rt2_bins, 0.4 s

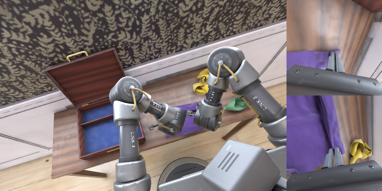R 438 -139 29, 58 -8 -81, 80 -11 59, 7. L 465 56 26, 59 -9 -81, 80 -12 59, 2. Base. Camera 128 145 883, 51 -1 -86, -26 -95 -15

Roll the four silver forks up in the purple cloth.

0 127 128 127 128 128 128 239 127 128 128 128 128 128 255 128 128 128
